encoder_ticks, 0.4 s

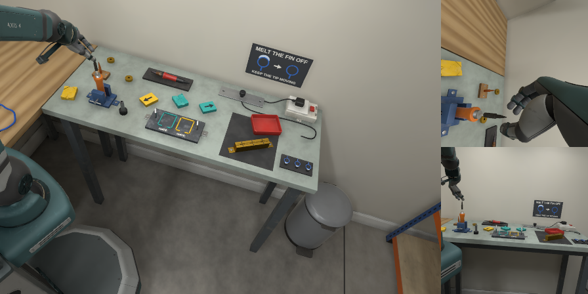R joints -30 -3 126 10 -46, 488 232 212, 48 -22 -85, 42 91 0, 26, tips 15 26 125, 23 67 125, 6 68 125. Torso joints 533. Base. Camera 23 -530 860, 55 27 -79, 59 -79 14
1706,2014,3479,2158,1523,26,15,26,125,23,67,125,6,68,125,533,0,0,2048

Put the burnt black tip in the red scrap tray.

1710,2067,3512,2074,1525,19,15,32,125,23,63,125,6,63,125,533,0,0,2048
